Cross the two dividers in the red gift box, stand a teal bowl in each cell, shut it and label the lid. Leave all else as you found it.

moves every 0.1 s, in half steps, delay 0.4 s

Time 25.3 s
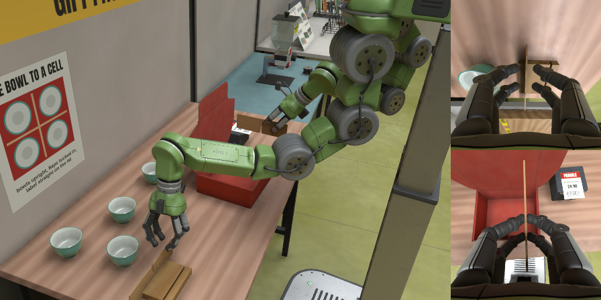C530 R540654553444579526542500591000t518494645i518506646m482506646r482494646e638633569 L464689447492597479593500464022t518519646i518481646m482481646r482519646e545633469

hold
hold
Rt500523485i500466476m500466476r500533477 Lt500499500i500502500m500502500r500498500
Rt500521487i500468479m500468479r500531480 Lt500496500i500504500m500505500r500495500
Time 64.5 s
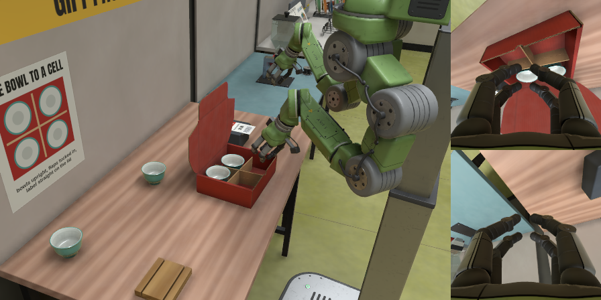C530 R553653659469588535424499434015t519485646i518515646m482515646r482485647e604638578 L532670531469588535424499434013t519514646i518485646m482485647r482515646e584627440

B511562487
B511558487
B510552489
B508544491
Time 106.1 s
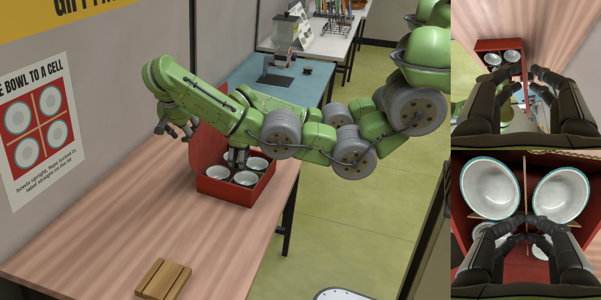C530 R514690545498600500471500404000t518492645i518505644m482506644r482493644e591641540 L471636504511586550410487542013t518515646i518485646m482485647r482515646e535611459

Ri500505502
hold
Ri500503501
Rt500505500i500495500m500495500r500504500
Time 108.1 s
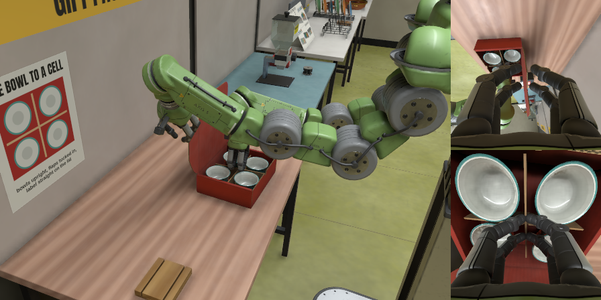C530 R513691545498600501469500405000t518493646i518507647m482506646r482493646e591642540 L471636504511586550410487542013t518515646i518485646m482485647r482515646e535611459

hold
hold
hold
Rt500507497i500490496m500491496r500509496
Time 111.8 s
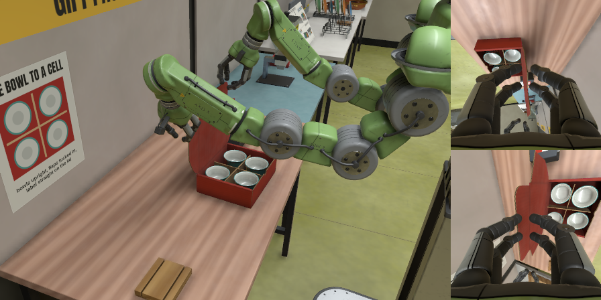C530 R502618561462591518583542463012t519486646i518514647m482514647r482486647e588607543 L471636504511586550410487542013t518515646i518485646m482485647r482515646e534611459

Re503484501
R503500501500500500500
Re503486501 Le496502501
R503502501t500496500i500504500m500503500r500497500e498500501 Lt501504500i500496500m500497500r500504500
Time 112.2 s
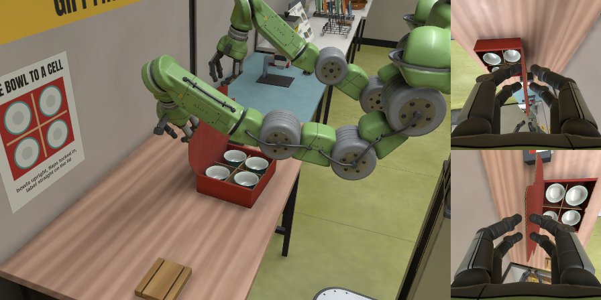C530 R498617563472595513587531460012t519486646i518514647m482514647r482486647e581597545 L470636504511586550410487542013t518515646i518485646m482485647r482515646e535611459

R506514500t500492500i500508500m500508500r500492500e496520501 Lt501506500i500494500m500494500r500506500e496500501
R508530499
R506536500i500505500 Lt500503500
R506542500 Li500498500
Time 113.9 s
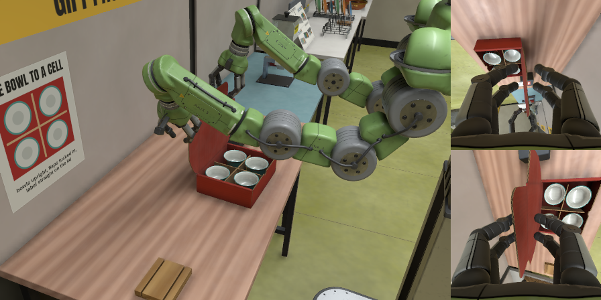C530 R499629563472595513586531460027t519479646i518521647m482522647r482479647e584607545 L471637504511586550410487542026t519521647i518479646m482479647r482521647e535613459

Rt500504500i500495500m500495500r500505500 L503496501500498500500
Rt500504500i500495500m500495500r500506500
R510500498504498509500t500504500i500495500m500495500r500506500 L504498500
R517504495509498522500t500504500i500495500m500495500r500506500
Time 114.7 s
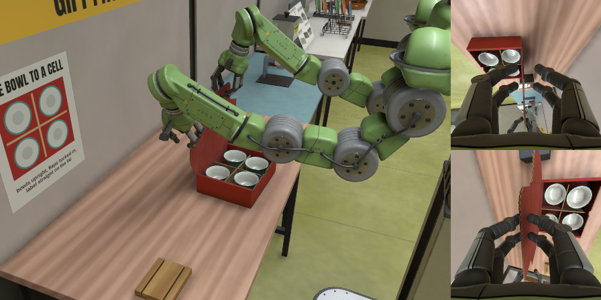C530 R499629563470594514586533461005t519489646i518509647m482510647r482490647e585608545 L472644510511586550410488541026t519521647i518479646m482479647r482521647e537616462

R524528490522500551500t500525485i500468478m500468479r500537475
R521534494522500551500t500524486i500469479m500470480
R517540495524500551500r500536476
R516544496524500551500i500470481m500471481
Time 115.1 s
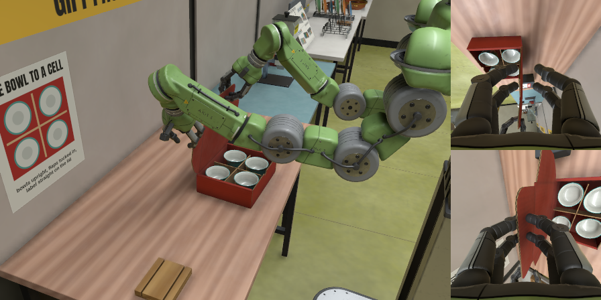C530 R504630561444579525572561468001t519490647i518507647m482506646r482490648e600628540 L473644510511586550410488541026t519521647i518479646m482479647r482521647e537616462

R512550497521500548500
R506552500519500544500
R503548501516500535500r500534478
R501542502511500523500
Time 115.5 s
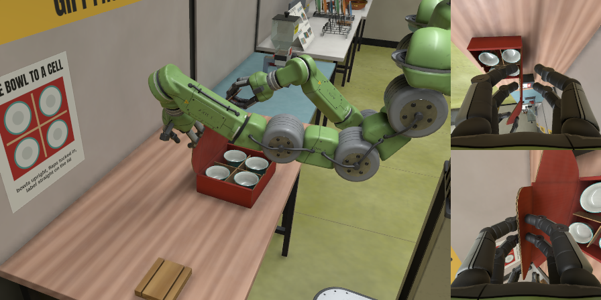C530 R508633559420548536544587480000t519492646i518505645m482505645r482492646e620647536 L473644510511586550410488541026t519521647i518479646m482479647r482521647e536616462

R499528503t500521488i500469479m500469480
R501518502
hold
R501510502499500498500
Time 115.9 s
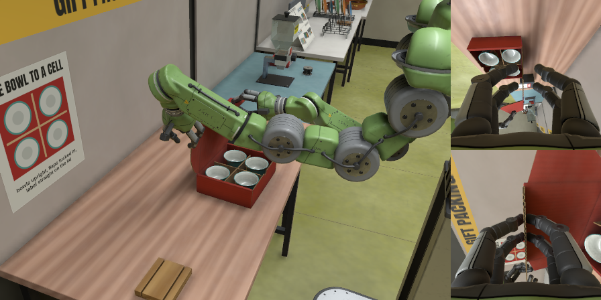C530 R509640558410516541515599493000t519493645i518505646m482505646r482493646e637659536 L473644510511586550410488541026t519521647i518479646m482479647r482521647e536616462

hold
hold
R501510502t500515492i500475485m500475485r500525486
Rt500505498i500491496m500491496r500509496
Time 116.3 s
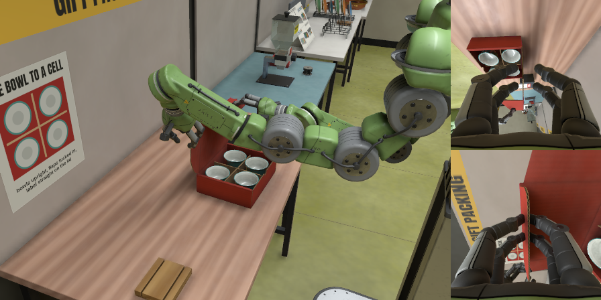C530 R509642558409510541509600496000t519493644i518506646m482506646r482493645e639660536 L473644510511586550410488541026t519521647i518479646m482479647r482521647e536616462

Rt500499500i500501500m500501500r500500501
Rt500499500i500501500m500501500r500499500
Rt500499500i500502500m500502500r500499500
Rt500499499i500502499m500502499r500499499
Rt500495500i500507500m500507500r500496499
Rt500488500i500513500m500513500r500489499
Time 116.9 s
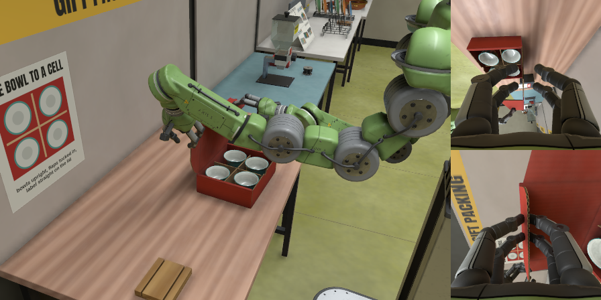C530 R509642558409510541509600496000t519492645i518507647m482507647r482492646e639660536 L473644510511586550410488541026t519521647i518479646m482479647r482521647e536616462

Rt500487501r500488500
Rt500489500i500508500m500508500r500491499
R503502501t500493500
R516490496t500499499i500497499m500497499r500501499
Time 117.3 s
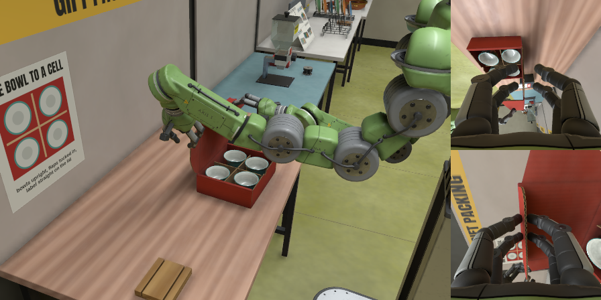C530 R509643558409510541509599496007t519487645i518510646m482510646r482487646e639660536 L473644510511586550410488541026t519521647i518479646m482479647r482521647e536616462

R531480492499500498500t500512498i500484495m500484495r500517496
R543476496496508484500t500522494i500472489m500472489r500530490
R550480502490514470500t500525491i500470484m500470484r500535485
R550484512486520458500t500512495i500485492m500485492r500520491
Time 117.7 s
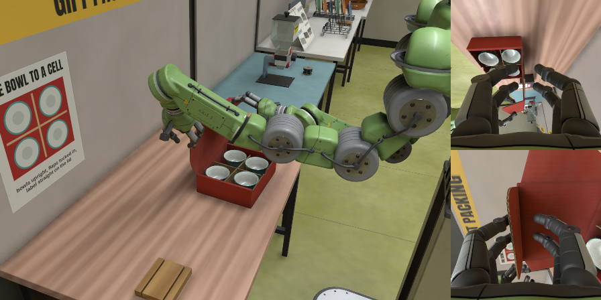C530 R509643558410511541510599496034t519471646i518521646m482521646r482472646e639660536 L473644510511586550410488541026t519521647i518479646m482479647r482521647e536616462

R548486524485520452500t500488505i500523507m500524507r500488505
R541486544479518448500t500485506i500527508m500528509r500485506
R534486564473514442500i500528507m500527507r500484505
R523488581464510437500t500497501i500507501m500507501r500491502
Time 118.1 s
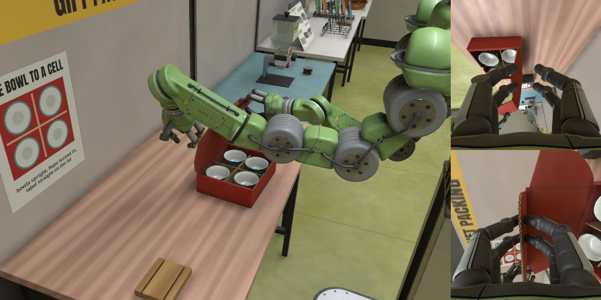C530 R517639558413522545520598492000t519489642i518503640m482502640r482489642e641658536 L473644510511586550410488541026t519521647i518479646m482479647r482521647e536616462

R516490590456504438500t500502499i500496499m500497499
R504496591446492446500m500494499r500501500
R490502588440484457500r500504500
R476512580437478471500i500498500r500505499
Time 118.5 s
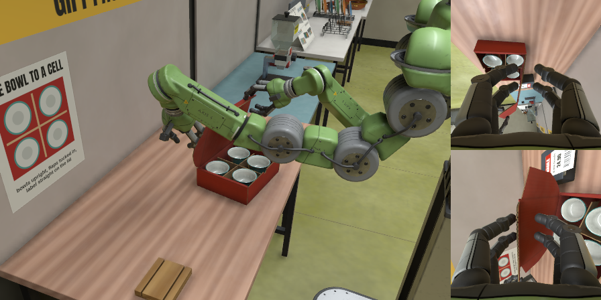C530 R525638566434557549551582474035t519476647i518527648m482526648r482474648e629648536 L473644510511586550410488541026t519521647i518479646m482479647r482521647e536616462

R466518572437476482500r500506499
R457524560439476492500r500504499e439434601 Le498500501
R453524551444478500500r500503499
R461522537457484506500
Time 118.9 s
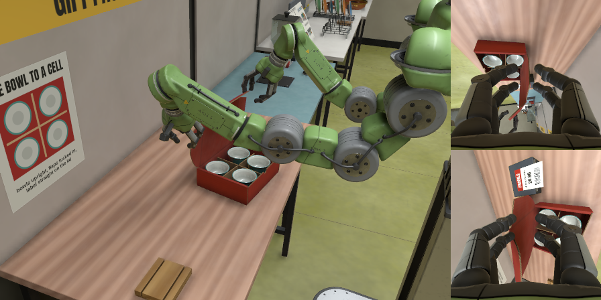C530 R526638584462590520578543455030t519477646i518523647m482523647r482472648e608627550 L473644510511586550410488541026t519521647i518479646m482479647r482521647e536616462

R470520523470490505500
R484512508483494505500
hold
R500504494
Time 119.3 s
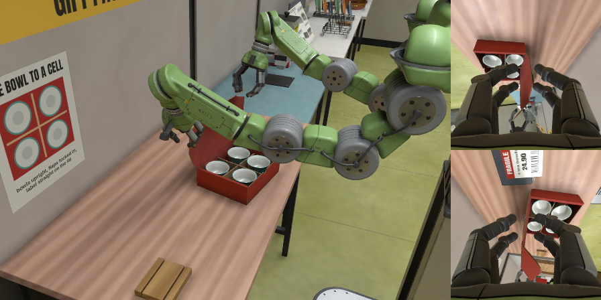C530 R518641597471592473589516456029t519477646i518522647m482523647r482477647e595612571 L473644511511586550410488541026t519521647i518479646m482479647r482521647e537616462

hold
R502502495t500501500i500498500m500498500r500502500 Lt500499500i500501500m500501500r500499500
R516508496499506496500t500502500i500496499m500496499r500504499 L503502512499504498500t500497499i500504499m500505499r500495499
R533514498496514491500t500508498i500487496m500487496r500512496 L504506531498510494500t500499500i500501500m500501500r500499500
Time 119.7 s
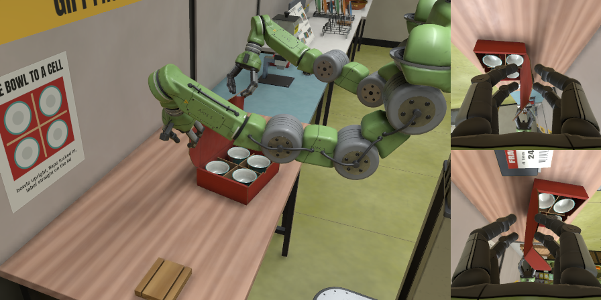C530 R514644600470586458590512459029t519477646i518522647m482523647r482478647e591609579 L473644511511586550410488541026t519521647i518479646m482479647r482521647e537616462

R532526489496516491500t500515495i500479492m500479492r500521492 L507510551495516493500
R517534478497512493500t500499501i500503501m500503501r500497501 L508514564495518493500
R502538471498508494500 L513522561496514495500
R491536471m500515506r500487505 L517528549m500499500
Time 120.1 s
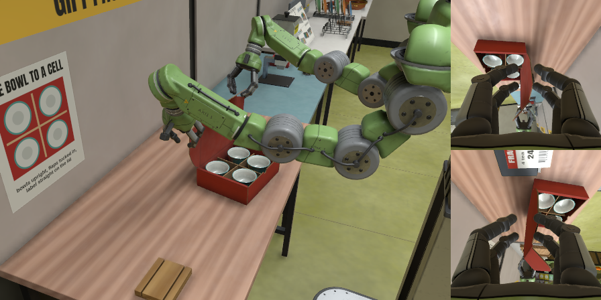C530 R514644599470586459590511458026t519478646i518520647m482521646r482479646e592610578 L473644511512586550410489542024t519520646i518480646m482481647r482520646e536616463

R490518480500500500500m500506502r500495502 L518530534
Rm500501500 L518524523
L514514514
hold
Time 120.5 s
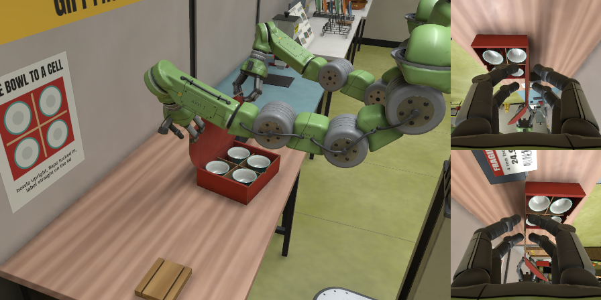C530 R518651596471587459586505449017t519482646i518515645m482515645r482485645e595616575 L474648523522587545415495552024t519520646i518480646m482481647r482520646e532611470

R502498499
hold
hold
hold
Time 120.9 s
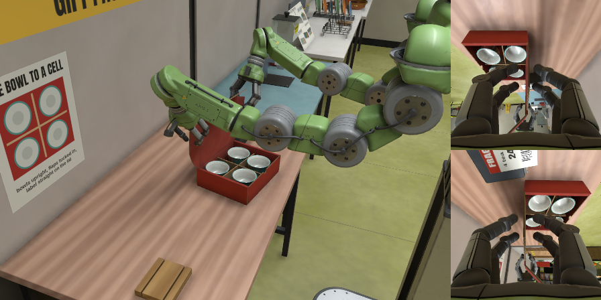C530 R517653594471587459586505449024t519480647i518520646m482520647r482480647e595618573 L477653529523587544415495553024t519520646i518480646m482480647r482520646e534615473

R503498497 L502498495
R502498495
L502498495
L503498497
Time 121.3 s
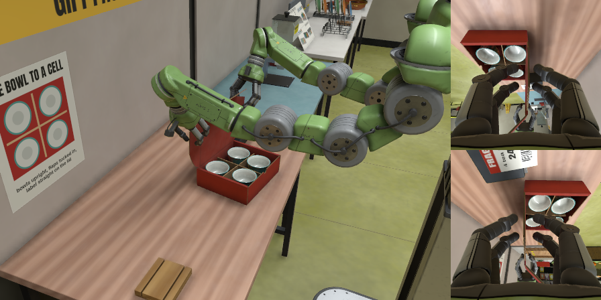C530 R517653594471587459586505449024t519480647i518520646m482520646r482480647e594618573 L477653529522587545415495552024t519520646i518480646m482480647r482520646e534615473

hold
hold
Rt500505500i500496500m500496500r500505500 Lt500496500i500504500m500504500r500496500
Rt500506500m500495500r500506500 Lt500495500m500505500r500495500
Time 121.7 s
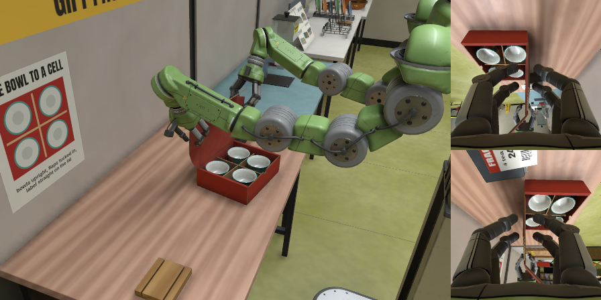C530 R517653593471587459586505449024t519480647i518520646m482520646r482480647e595618573 L477653529522587545415495552024t519520646i518480646m482480647r482520646e534615473

Rt500506500i500495500r500506500 Lt500495500i500504500m500505500r500495500
Rt500506500i500495500m500495500r500506500 Lt500495500i500504500m500505500r500495500
Rt500506500i500495500m500495500r500506500 Lt500495500i500504500m500505500r500495500
Rt500506500i500495500m500495500r500506500 Lt500495500i500504500m500505500r500495500
Rt500506499i500495500m500495500r500506499 Lt500495500i500505500m500505500r500495500
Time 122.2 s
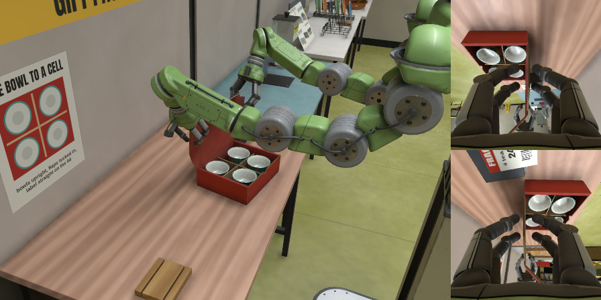C530 R516653594471587459586505449018t519484647i518517646m482517646r482483647e595618573 L477653529522587545415495552018t519517646i518483646m482483647r482517647e534615473

Ri500495500m500495500r500506499 Lt500495500i500505500m500505500r500495500
Rt500501500i500498500m500495500 Lt500495500i500505500m500505500r500495500
Rt500504499i500494498m500495498r500505498 Lt500501500i500505500m500501500r500495500
Rt500515492i500479489m500480489r500520489 Lt500496498i500505498m500507497r500494497
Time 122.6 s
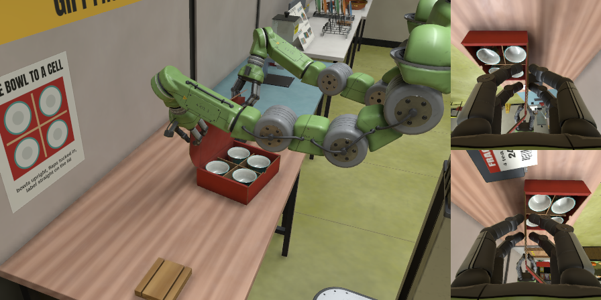C530 R516653593471587459586505449005t519491647i518512647m482512647r482490647e595618573 L477653529522587545415495552008t519511647i518487646m482489647r482511647e534615473

Rt500525485i500466478m500467478r500533477 Lt500485492i500520489m500522488r500479488
Rt500527481i500462473m500463473r500537472 Lt500475485i500532478m500534477r500466477
Rt500526483r500536474 Lt500472482i500537473m500538472r500462472
Ri500463474m500464474 Li500536474
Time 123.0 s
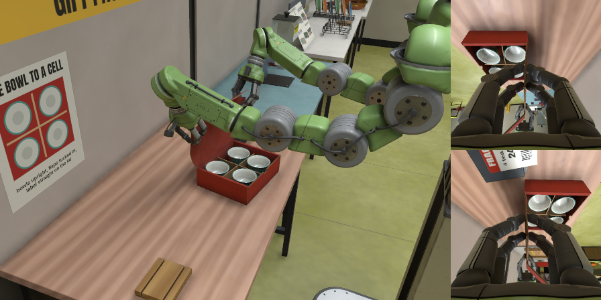C530 R517653594471587459586505449000t519493647i518509647m482509647r482493647e595618573 L477653529522587545415495552001t519508647i518491647m482491648r482508648e534615473

hold
R506496498500504500500 L505496496500496500500t500474483
R509496496498516501500 L509496494502484499500
R514498492499530503500 L514498492502470499500
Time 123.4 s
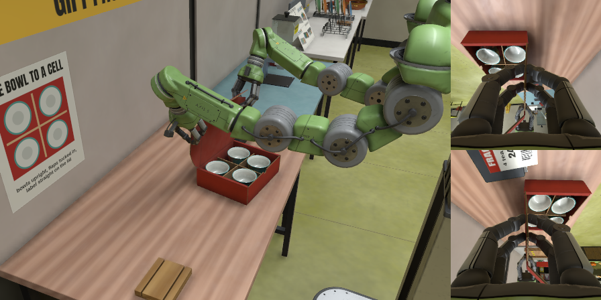C530 R516654593471587459586505449000t519496646i518508646m482507646r482495645e594619573 L477653529522587545415495552000t519505646i518493646m482493646r482506646e534615473

R518498486499544503500 L522500489504456499500
R523498482497554503500 L526498490504448499500
R522498479497558503500 L529498491504442499500
R517498478496560501500 L528500495504440499500
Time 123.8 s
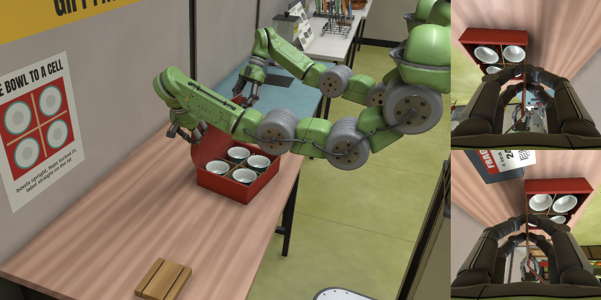C530 R517653593468586461582505443000t519496646i518508646m482507646r482495645e596620572 L478653529519586547411495546000t519505646i518493646m482493646r482506646e535617472

R512500476496560501500e517522478 L525500499503440497500e555552491
R509502475496560501500 L524500501503442497500
R509502473497562503500 L525502503504440499500
R508500471495562504500 L528500506504440499500
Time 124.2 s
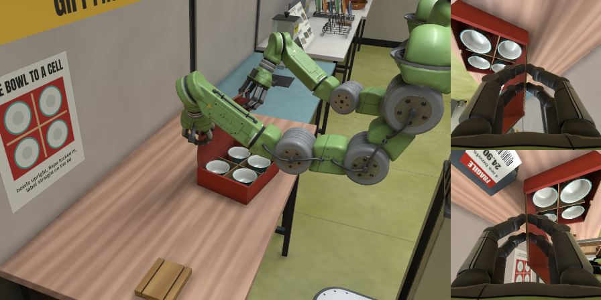C530 R520653590453585476554506416000t519495646i518508646m482508646r482495645e605631565 L482653527500585552401494509000t519506646i518493646m482493646r482505646e547628468

R507500469495560504500 L529500508504440499500
R503500469497560503500 L526500511506442500500
R499500470497560503500 L524500512506442500500
R497500471498560505500 L525502514506440500500
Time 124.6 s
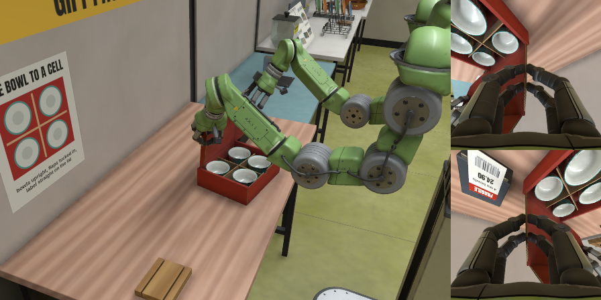C530 R522654586446584496514505401000t519495646i518508646m482507646r482495645e612639555 L486654528478584550406496467000t519506646i518493646m482493646r482505646e559638467

R496502469498558507500 L523502515507440502500
R498504468498558512500 L525504514510442505500
R502506467500556515500 L528506511514446507500
R510514466504548522500 L534514504519454514500
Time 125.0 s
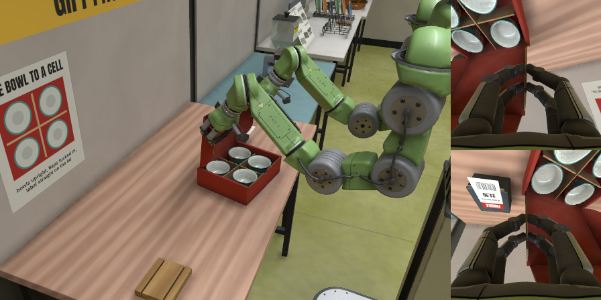C530 R522654581446582518471502404000t519495646i518508646m482507646r482495645e616644547 L491654530459582540428498431000t519506646i518493646m482493646r482505646e569643468

R527524464512532532500 L544524491523468525500
R539534463519518538500 L550534480527482535500
R547540466525506542500 L549540472526496539500
R547546471527496541500 L544544470523506542500
